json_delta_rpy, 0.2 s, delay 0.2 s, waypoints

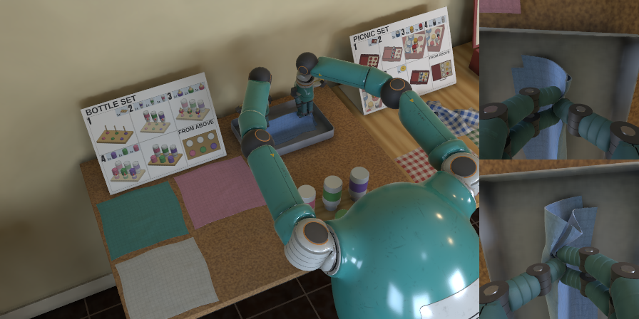R 698 -98 83, 15 -2 -99, -99 4 -15, 0, tips 0 -3 141, 12 6 144, -12 7 144. L 708 67 81, 15 -1 -99, 99 -6 15, 0, tips 0 3 141, 12 -6 144, -12 -6 144. Base. Camera -560 661 1405, 63 -26 -73, -43 -90 -6

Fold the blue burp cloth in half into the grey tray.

{"right": {"position": {"x": 22.9, "y": -1.1, "z": -23.1}, "rotation": {"roll": 0.2, "pitch": -3.6, "yaw": 0.0}, "thumb": {"thumb_x": 0.0, "thumb_y": 21.7, "thumb_z": -14.2}, "index": {"index_x": 0.0, "index_y": -18.7, "index_z": -9.5}, "middle": {"middle_x": 0.0, "middle_y": -19.0, "middle_z": -10.1}}, "left": {"position": {"x": 23.9, "y": -1.9, "z": -22.6}, "rotation": {"roll": -0.1, "pitch": -3.2, "yaw": 0.0}, "thumb": {"thumb_x": 0.0, "thumb_y": -21.9, "thumb_z": -14.3}, "index": {"index_x": 0.0, "index_y": 18.6, "index_z": -9.5}, "middle": {"middle_x": 0.0, "middle_y": 18.6, "middle_z": -10.6}}}
